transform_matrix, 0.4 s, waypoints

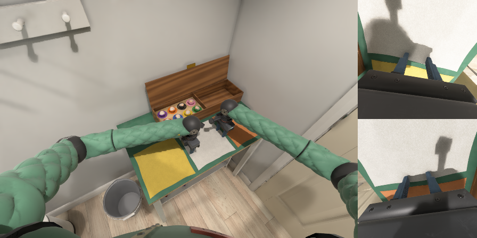R 703 -229 19, 0 0 -100, 85 53 0, 44. L 590 -39 18, 0 0 -100, -85 -53 0, 44. Base. Head 2 50. Camera 141 0 813, 64 2 -77, 3 -100 0
right matrix: -0.530 0.848 -0.004 0.703 0.848 0.530 0.003 -0.229 0.004 -0.002 -1.000 0.019; gripper: 0.044
left matrix: 0.528 -0.849 -0.004 0.590 -0.849 -0.528 0.005 -0.039 -0.006 0.001 -1.000 0.018; gripper: 0.044
base: 0.000 0.000 0.000
head: 0.035 0.872

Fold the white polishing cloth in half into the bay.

right matrix: -0.530 0.848 -0.004 0.703 0.848 0.530 0.008 -0.229 0.009 0.001 -1.000 0.011
left matrix: 0.526 -0.850 -0.002 0.590 -0.850 -0.526 0.002 -0.039 -0.003 0.001 -1.000 0.010
